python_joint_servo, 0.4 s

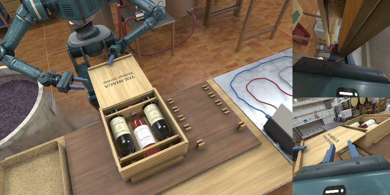R joints 31 56 -57 103 -20 19 -106, 490 -122 163, 50 86 -13, 86 -51 0, 40. L joints 41 48 -107 121 104 56 26, 362 46 126, 79 -61 1, -1 0 100, 20. Torso joints 464. Base. Camera 1290 -36 876, -61 18 -77, 39 92 -9
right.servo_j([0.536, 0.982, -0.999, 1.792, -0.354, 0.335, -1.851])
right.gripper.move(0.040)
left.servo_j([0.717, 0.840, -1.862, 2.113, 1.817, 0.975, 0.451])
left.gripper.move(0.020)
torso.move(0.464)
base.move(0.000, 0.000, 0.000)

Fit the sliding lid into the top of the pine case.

left.servo_j([0.742, 0.844, -1.845, 2.095, 1.826, 0.944, 0.477])
left.gripper.move(0.000)
